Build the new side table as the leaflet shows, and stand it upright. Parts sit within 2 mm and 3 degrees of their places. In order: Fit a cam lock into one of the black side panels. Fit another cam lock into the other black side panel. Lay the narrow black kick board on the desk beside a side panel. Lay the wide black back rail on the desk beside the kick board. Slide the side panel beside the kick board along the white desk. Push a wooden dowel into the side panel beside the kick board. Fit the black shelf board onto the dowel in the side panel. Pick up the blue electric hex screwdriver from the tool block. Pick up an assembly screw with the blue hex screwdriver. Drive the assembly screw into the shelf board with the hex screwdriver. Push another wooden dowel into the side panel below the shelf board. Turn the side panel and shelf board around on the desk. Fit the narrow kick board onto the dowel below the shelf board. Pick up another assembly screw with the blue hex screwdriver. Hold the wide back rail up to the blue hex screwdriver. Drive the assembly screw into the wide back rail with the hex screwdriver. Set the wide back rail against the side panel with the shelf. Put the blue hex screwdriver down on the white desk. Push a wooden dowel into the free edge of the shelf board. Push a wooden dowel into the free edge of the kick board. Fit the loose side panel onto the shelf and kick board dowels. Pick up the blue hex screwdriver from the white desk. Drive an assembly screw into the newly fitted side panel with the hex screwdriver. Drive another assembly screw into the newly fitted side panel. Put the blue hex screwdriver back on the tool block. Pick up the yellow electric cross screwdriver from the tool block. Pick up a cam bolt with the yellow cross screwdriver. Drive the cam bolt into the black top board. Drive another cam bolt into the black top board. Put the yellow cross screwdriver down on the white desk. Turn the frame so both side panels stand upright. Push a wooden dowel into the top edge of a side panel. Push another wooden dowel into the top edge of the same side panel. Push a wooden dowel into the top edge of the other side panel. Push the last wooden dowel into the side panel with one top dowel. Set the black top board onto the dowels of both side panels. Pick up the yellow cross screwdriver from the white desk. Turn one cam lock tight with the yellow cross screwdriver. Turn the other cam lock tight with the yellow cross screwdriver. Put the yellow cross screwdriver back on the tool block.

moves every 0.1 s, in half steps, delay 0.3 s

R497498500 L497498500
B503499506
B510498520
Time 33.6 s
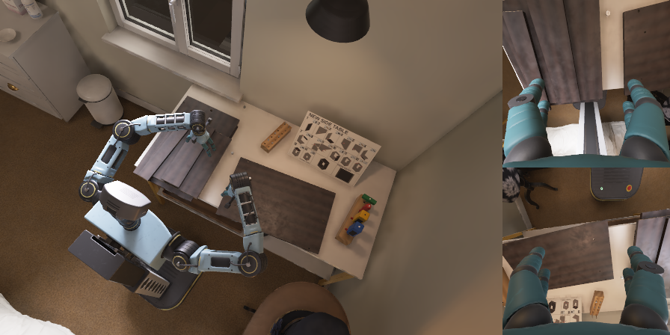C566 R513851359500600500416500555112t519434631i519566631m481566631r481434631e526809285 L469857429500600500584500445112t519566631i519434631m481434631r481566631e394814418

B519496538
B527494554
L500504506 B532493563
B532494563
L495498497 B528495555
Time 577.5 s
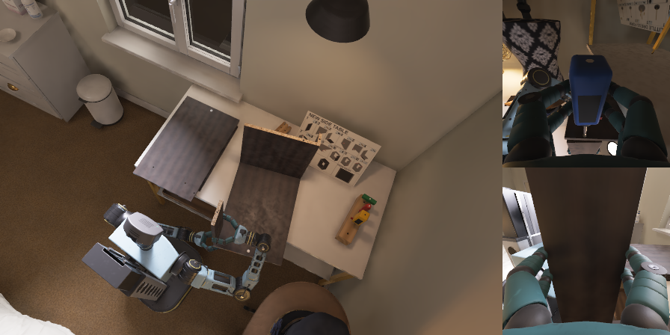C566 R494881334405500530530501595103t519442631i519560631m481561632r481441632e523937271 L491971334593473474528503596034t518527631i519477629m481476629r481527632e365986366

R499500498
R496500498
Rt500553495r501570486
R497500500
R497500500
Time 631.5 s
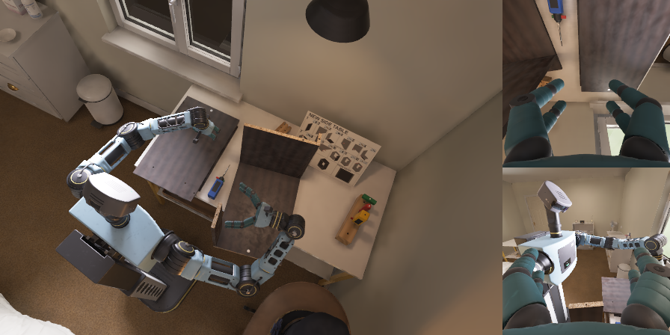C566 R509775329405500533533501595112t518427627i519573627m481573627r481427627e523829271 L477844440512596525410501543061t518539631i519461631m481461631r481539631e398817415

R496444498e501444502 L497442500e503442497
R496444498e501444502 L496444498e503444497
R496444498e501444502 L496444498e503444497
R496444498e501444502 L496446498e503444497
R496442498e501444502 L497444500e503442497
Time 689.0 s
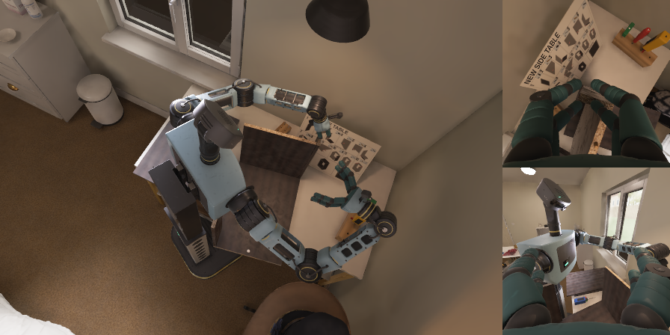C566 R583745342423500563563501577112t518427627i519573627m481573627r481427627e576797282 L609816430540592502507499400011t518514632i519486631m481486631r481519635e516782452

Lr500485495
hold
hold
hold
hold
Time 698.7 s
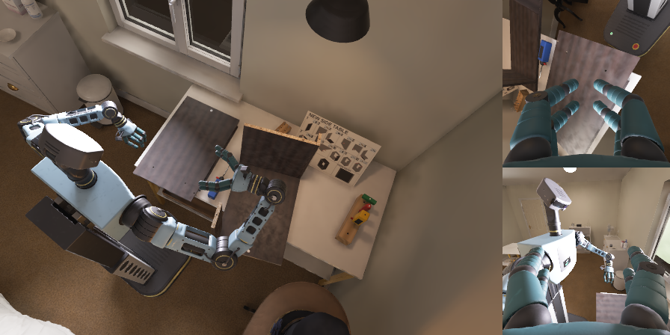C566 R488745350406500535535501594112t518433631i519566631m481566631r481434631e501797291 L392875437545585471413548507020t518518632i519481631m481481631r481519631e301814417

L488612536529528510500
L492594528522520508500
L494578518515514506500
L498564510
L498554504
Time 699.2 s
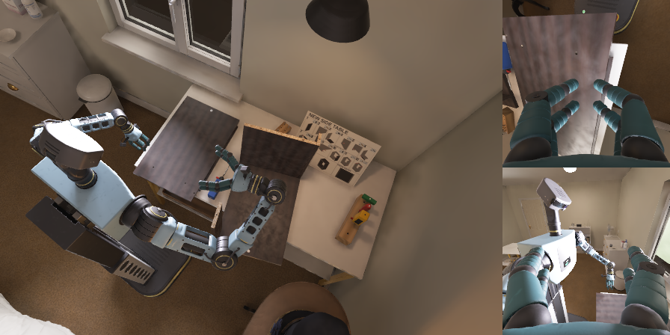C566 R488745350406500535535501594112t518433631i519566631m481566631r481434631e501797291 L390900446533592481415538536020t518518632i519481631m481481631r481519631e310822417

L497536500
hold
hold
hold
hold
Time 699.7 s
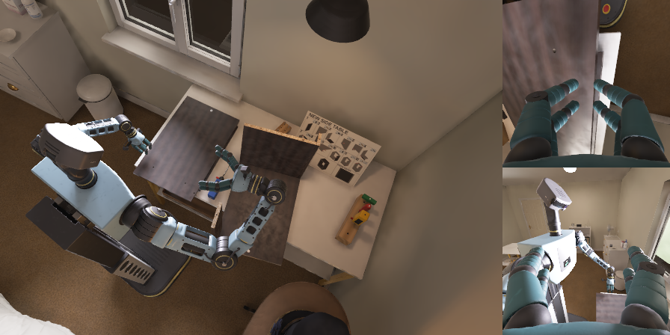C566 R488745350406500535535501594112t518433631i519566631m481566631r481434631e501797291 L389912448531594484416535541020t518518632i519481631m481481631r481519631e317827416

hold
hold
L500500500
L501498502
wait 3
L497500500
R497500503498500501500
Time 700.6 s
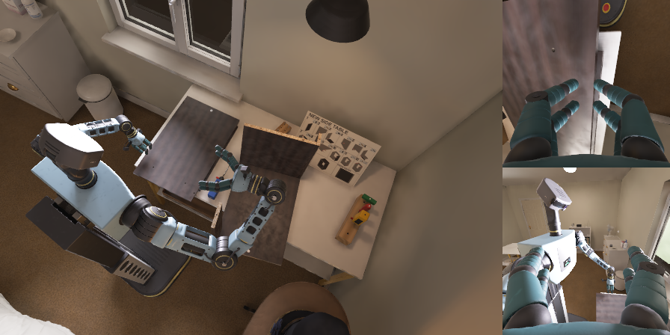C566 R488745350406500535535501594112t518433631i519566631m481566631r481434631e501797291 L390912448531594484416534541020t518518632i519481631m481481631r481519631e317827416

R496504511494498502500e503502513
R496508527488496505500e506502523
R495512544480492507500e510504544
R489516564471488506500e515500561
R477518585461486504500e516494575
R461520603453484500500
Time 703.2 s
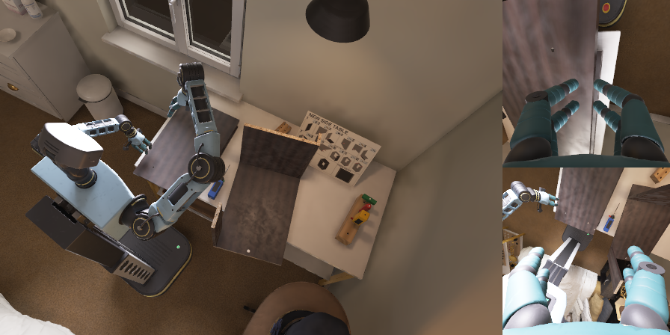C566 R464768415487599495599512491112t518434631i519566631m481566631r481434631e485737345 L389913448531594484416534541020t518518632i519481631m481481631r481519631e317827416

hold
hold
R500502497500502500500
R500508503500506500500
R499522511500512500500e503520516
R496540524502522499500e508538528
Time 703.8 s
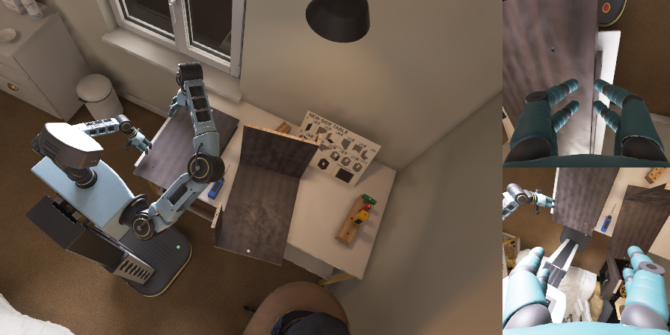C566 R464768415489599496599510490112t518434631i519566631m481566631r481434631e485736345 L389913448531594484416534541020t518518632i519481631m481481631r481519631e317827416

R492558538502534499500e509556539
R491576549503548500500e512574545
R486592558503560503500e511592548
R484608565504572507500e510610549
R484620568505584512500e506628547
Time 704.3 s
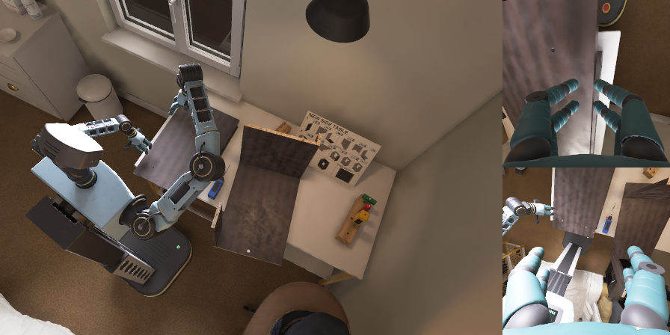C566 R463775420489599497597510477112t518434631i519566631m481566631r481434631e485741349 L389913448531594484416534541020t518518632i519481631m481481631r481519631e317827416

R484632571505598519500e501648541
R488642567502612524500e493662532 Le503502500
R495652562499624530500e481674518
R504666551493636535500e473676502
R514678535485646538500e460678487
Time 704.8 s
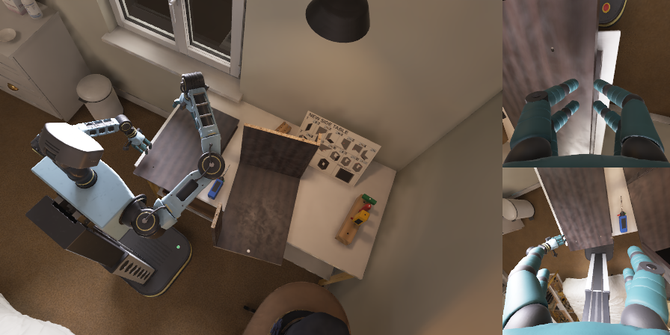C566 R460798434483598506569516429112t518434631i519566631m481566631r481434631e487763359 L389913448531594484416534541020t518518632i519481631m481481631r481519631e317827416

R526692515478652539500e450674471
R535704492469656541500e440668456
R540718467462658542500e434656440
R542726438455658543500e431640430
R539728415451652541500e429622421
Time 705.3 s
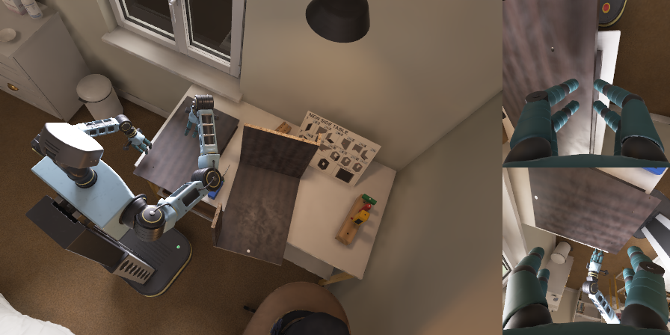C566 R462832444472594520475513404112t518434631i519566631m481566631r481434631e481798359 L389913448531594484416534541020t518518632i519481631m481481631r481519631e317827416

R532722395449642535500e430602420
R523706381451626528500e433584423
R514680376453608521500e440566428
R506650383458590515500e447550437
R502616399465570511500e459534451
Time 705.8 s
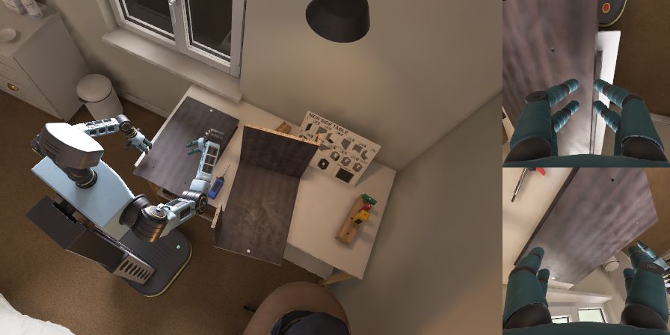C566 R469877431468592522406472478112t518434631i519566631m481566631r481434631e468826346 L389913448531594484416534541020t518518632i519481631m481481631r481519631e317827416

R500580425474548506500e470522468
R498546454486528502500
R499520477
hold
R500500497500500500500
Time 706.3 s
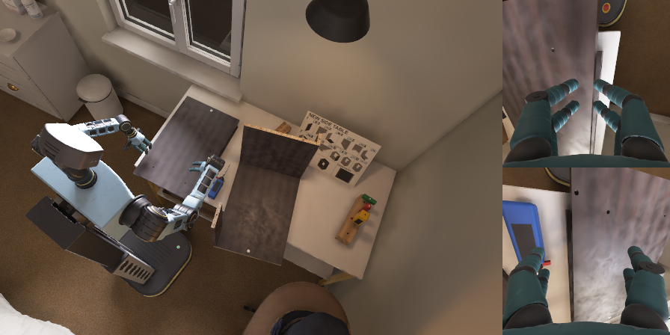C566 R470904410468594516414465538112t518434631i519566631m481566631r481434631e458836333 L389913448531594484416534541020t518518632i519481631m481481631r481519631e317827416

hold
hold
R500512497t500506500i500494500m500493500r500507500e511494504
R502526496t500513500i500488500m500487500r500513500e519492505
R503538495t500513500i500488500m500488500r500512500e528490505
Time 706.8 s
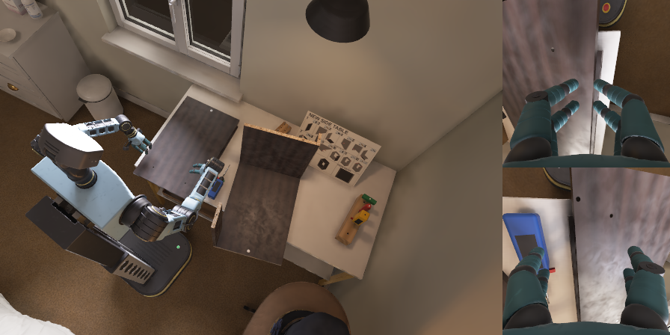C566 R470906409469594515416466541112t518434631i519566631m481566631r481434631e456837332 L389913448531594484416534541020t518518632i519481631m481481631r481519631e317827416

R502538496t500512500i500489500m500488500r500512500e525490508
R502526496500500500500t500512500i500489500m500488500r500512500e518492509
Rt500513500i500489500m500488500r500512500e508496506
Rt500512500i500489500m500488500r500512500
Rt500512500i500489500m500488500r500512500
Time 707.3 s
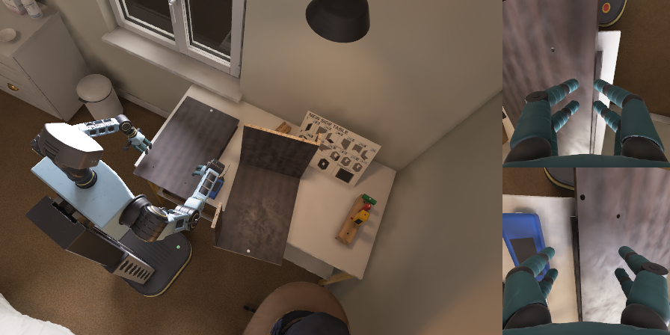C566 R471912408469594515415466541086t518450631i519552631m481551631r481449631e460836333 L389913448531594484416534541020t518518632i519481631m481481631r481519631e317827416

Rt500512500i500489500m500488500r500512500
Rt500512500i500488500m500488500r500512500
Rt500512500i500488500m500488500r500512500
Rt500507500i500488500m500488500r500512500
R503498497t500505500i500488500m500494500r500506500
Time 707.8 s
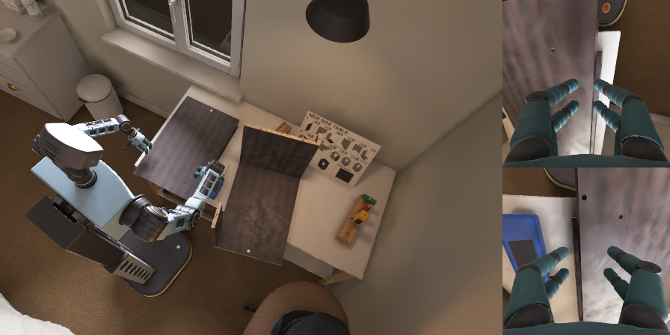C566 R471913408469594515415466541050t518470631i519536631m481533631r481467631e461836333 L389913448531594484416534541020t518518632i519481631m481481631r481519631e317827416

Rt500504500i500494500m500494500r500506500
Rt500501500m500498500r500502500
Rt500508498i500488496m500486496r500514496
Rt500501499i500498499m500498499r500502499
Rt500499500m500501500r500499500
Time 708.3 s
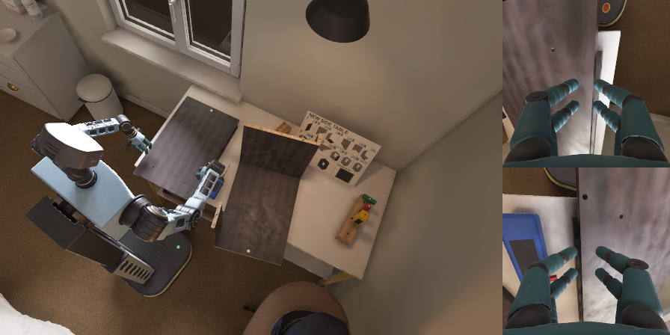C566 R471913408469594515415466541024t518481631i519521632m481521631r481479631e461835333 L389913448531594484416534541020t518518632i519481631m481481631r481519631e317827416

Rt500497501i500503501
R499502498m500502501 L500500497
R496506498r500499501 L502506496
R494510500 L502510496503500500500
R493512501e507496505 L502512496
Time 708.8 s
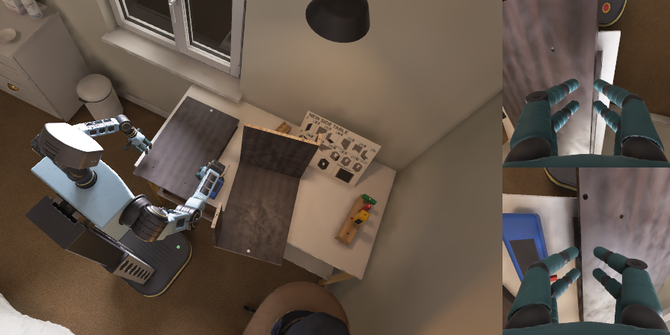C566 R471913408469594515415466541020t518482631i519518630m481518630r481482630e461835333 L389913448531594484416534541020t518518632i519481631m481481631r481519631e317827416

R493512501e509494505 L502512496
R494512500e509494505 L502512496
R496512498 L502512496
R499514498 L500514497
R499512498 L500514497
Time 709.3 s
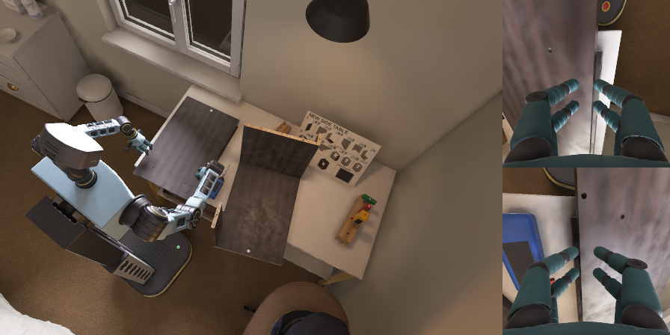C566 R470915409469594515415466541021t518482631i519518631m481518631r481481631e461835334 L390915448531594485416534541020t518518632i519481631m481481631r481519631e318828415

R500514497 L500514497
R499514498 L500514497
R500514497 L500512497
R499512498 L500512497
R499510498 L499512498
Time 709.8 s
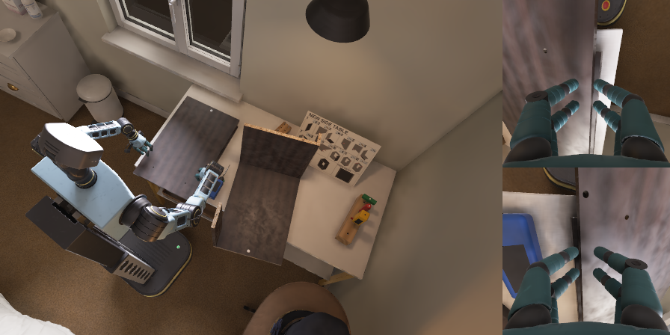C566 R470918409469594515415466541021t518482631i519518631m481518631r481481631e462834335 L390918448531594485416534541020t518518632i519481631m481481631r481519631e320829415

R499510498 L500512497
R500510497 L499510498
R500512497 L500510497
R500496497 L500498497
hold
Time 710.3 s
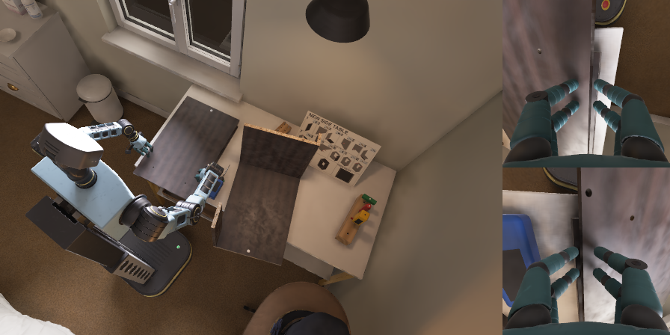C566 R470920409469594515415466541021t518482631i519518631m481518631r481481631e461834337 L390921448531594485416534541020t518518632i519482631m481481631r481519631e321830414

hold
L499498498
Li500501500
hold
R499498498 L500498497
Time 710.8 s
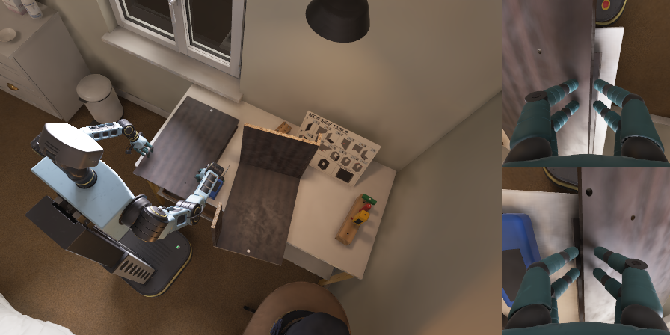C566 R470920409469594515415466541021t518482631i519518631m481518631r481481631e462833337 L390921448531594485416534541020t518518632i519481631m481481631r481519631e322830414

R494498502 L506498495
R488498505 L512498493
R485498504 L515498490
R483498504 L515498490
R484498506 L515498490
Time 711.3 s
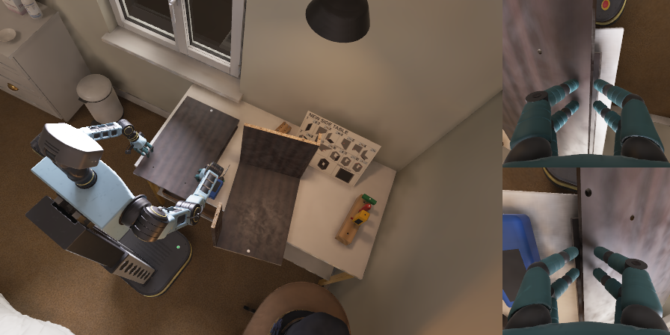C566 R469920409469594515416466541021t518482631i519518631m481518631r481481631e461834337 L390921447531594485416534541020t518518632i519482631m481481631r481519631e321830414

R482498507 L518498490t500499499
R484500506r500503499 L518498490r500497499
Rt500505499i500497499m500496499r500508498 Lt501496498
R487502503t500513496i500486495m500486495r500519494 L514500491t500493498i500504499m500504499r500492498
R485502504t500521492i500475489m500475488r500531487 L514502491t500485495i500516494m500516494r500479493
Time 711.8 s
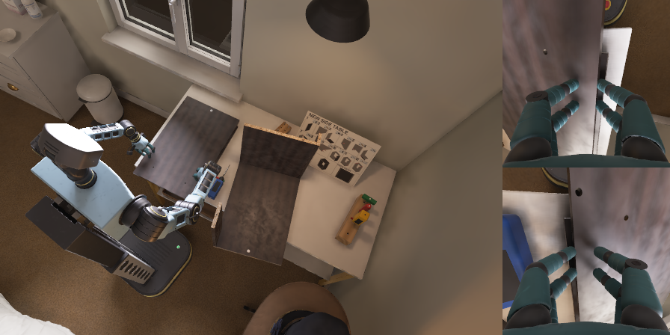C566 R467920410470594515415467541024t518478632i519518631m481518631r481477632e460834338 L392920446530594486415533542024t518522632i519482631m481481631r481523632e323830414

R484500506t500526489i500471484m500471484r500538481 L515500490t500475490i500529485m500529485r500465484
Rt500521491i500483490m500483490r500532483 Lt500467484i500536475m500536476r500454472
R476494509t500513495i500501501m500501501r500522490 Lt500470486i500525483m500523484r500458475
Rt500508497i500511506m500511507r500515494 Lt500478490i500505498m500504499r500466481
Rt500506499i500514508m500515508r500511496 Lt500484494i500495505m500493507r500475488
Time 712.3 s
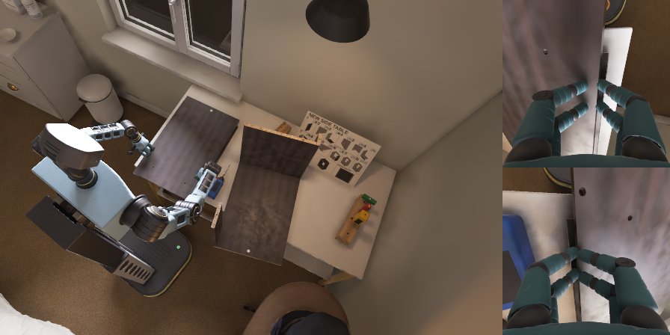C566 R468921410471595514415468542000t518484629i519494620m481493620r481484630e460834338 L392921446528595486415532542003t518520630i519501623m481502622r481520631e323830414

Rt500505499i500514506m500514506r500509497 Lt500489497i500490507m500487509r500482493
Ri500509504m500509504r500511497 L524494488t500492498i500486508m500485509r500487496
Rt500512497i500500499m500499500r500518495 Lt500494499i500484509m500483509r500491497
Rt500520493i500488494m500488494r500529489 Lt500495499i500485507m500485507r500493498
Rt500529487i500475484m500476484r500542478 Lt500495499i500488505m500488505r500493498 B496504500
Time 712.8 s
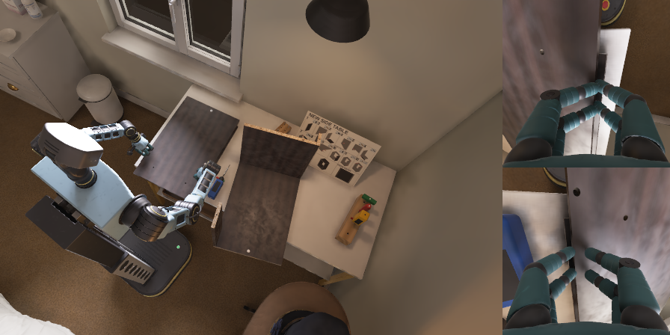C566 R467920410471595514415468542015t518477631i519507627m481507627r481476631e460834337 L392921446529595486415532541000t518518630i519506621m481506621r481518631e323830414

Rt500529486i500478485m500478484r500542476 B487513500
Rt500521491i500491495m500491495r500533482 Lt500489497i500500501m500500499r500485496 B476525500
Rt500512496i500504504m500505504r500522490 Lt500480494i500512495m500512495r500474491 B467535500
Rt500508498i500510506m500510507r500516494 Lt501470488i500525485m500525485r500460481 B462541501
Rt500505499i500513507m500514508r500511496 Lt501465483i500530478m500530479r500453472 B461542501
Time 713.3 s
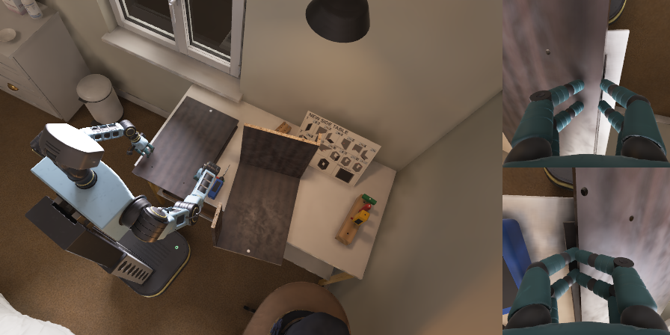C566 R465921409470594514415467542000t518485628i519493619m481492619r481484629e458834337 L390920446528595486415531542021t518526632i519489629m481488629r481526632e320830414

Rt500504499i500514506m500513506r500509497 Lt501471486i500518487m500518488r500459476 B465538501
Ri500510504m500510504r500512497 Lt500481492i500501501m500500502r500471485 B473529500
Rt500515497i500499500m500499500r500521494 Lt500487495i500494505m500492506r500479491 B484517499
Rt500526491i500483491m500483491r500537485 Lt500492498i500489507m500487508r500486495 B491506499
Rt500537482i500468477m500469476r500551468 Lt500494499i500486509m500485509r500490497 B486500500
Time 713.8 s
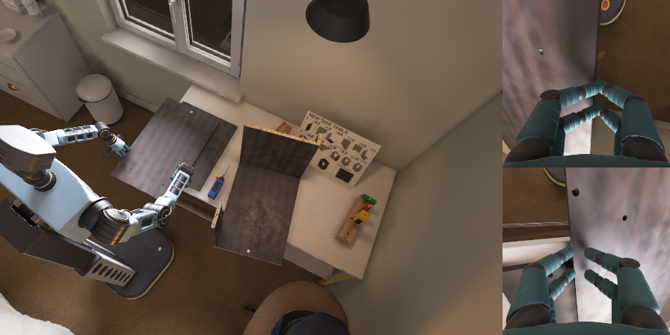C566 R435920407472595514415468542016t518475631i519507627m481506627r481474632e431834334 L360921443530595486415533542000t519516629i519508619m481509618r481516630e294831411

Rt500538479i500471475m500471475r500552463 Lt500495499i500484509m500484509r500492497 B471498500
Rt500527486i500487491m500487491r500541473 Lt500493499i500488506m500487507r500491498 B456498499
Rt501521491i500495498m500496499r500533482 Li500490504m500490504r500490497 B446498499
Rt501515495i500502502m500503504r500526488 Lt500487497i500497501m500497501r500485496 B442498499
Rt500509498i500509506m500509507r500517494 Lt500481495i500507497m500507497r500476493 B446498499
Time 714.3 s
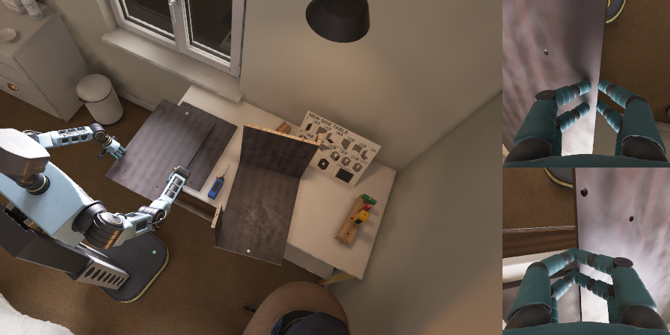C566 R430921401470595514415467542000t518485628i519492619m481491618r481484629e423834329 L355920438528595486415531542010t518523632i519497626m481496626r481523632e285830406

Rt500506499i500513507m500513508r500512496 Lt500475492i500516492m500516492r500467488 B456499499
Rt500505499i500513507m500513507r500509497 Lt501470489i500521488m500521488r500460482 B472499500
Rt500506498i500511504m500511504r500509497 Lt500476490i500512493m500512493r500467485 B488499500
Rt500508498i500508503m500508502r500511497 Lt500485495i500498502m500498502r500478491
Ri500506502m500506502r500512497 Lt500491497i500489507m500488507r500485495
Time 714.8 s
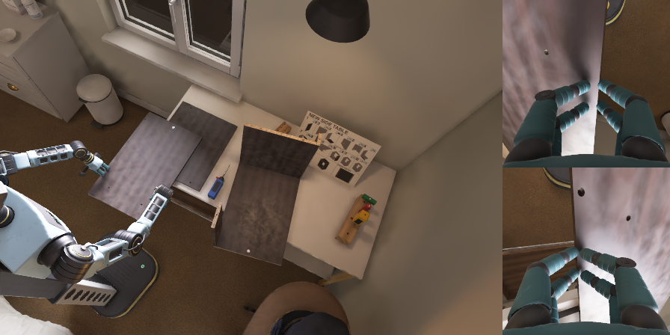C566 R413920377471595515415468542006t518480631i519502626m481501626r481479632e407834307 L338920414529595486415532542004t518521631i519501624m481500624r481521632e270831384

Rt500514497i500498500m500498499r500518495 Lt500493498i500487507m500485508r500489496
Rt500520494i500488495m500488495r500528491 Lt500494498i500487506m500486507r500491497
Rt500527490i500478488m500478488r500538483 Lt500493498i500490504m500488505r500491497
Rt500526490 Lt500493499i500493503m500492504r500491498
Rt500518494i500496498m500496498r500527489 Li500495502m500494502r500490498
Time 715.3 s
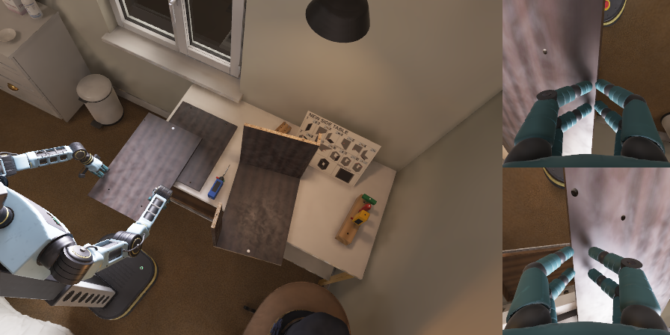C566 R413920377471595514415468542018t518475632i519509629m481509629r481475632e406834305 L339921413529595486415532542006t518521632i519498626m481499625r481521632e269831381

Rt500510497i500508505m500508505r500517494 Lt500486496i500502499m500502499r500483495
Rt500507498i500511506m500512507r500513496 Lt500480494i500510496m500510496r500475492
Rt500506499i500512506m500512507r500510497 Lt500479493i500512494m500512494r500473490
Rt500506498i500510504m500510504r500510497 Lt500478493i500512494m500512494r500471489
Rt500507498i500508503m500508502r500510497 Lt500483495i500504498m500504498r500476492
